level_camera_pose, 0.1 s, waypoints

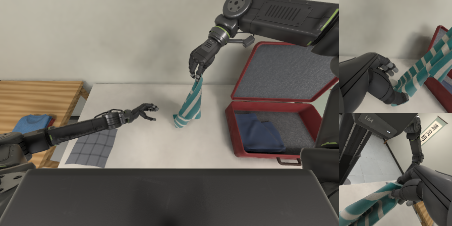R 103 307 326, -13 98 -11, -76 -17 -63, 0, tips 14 39 105, 20 46 107, 2 43 106, -11 38 102, -23 40 92. L -73 529 297, 89 44 -14, -15 0 -99, 48, tips 12 -9 105, 18 -70 105, 3 -69 105, -11 -70 102, -23 -72 92. Base. Head 0 60. Camera 1573, 0 87 50, 100 0 0
R526577332487598489424483437000t500500500i500500500m500500500r500500500l500500500 L482632324589544486485500401048t500500500i500500500m500500500r500500500l500500500 B500500500 E500500

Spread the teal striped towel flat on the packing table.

R526576332t503530484i496481492m502491495r500499499l500501500 L484634324592537486485500401047
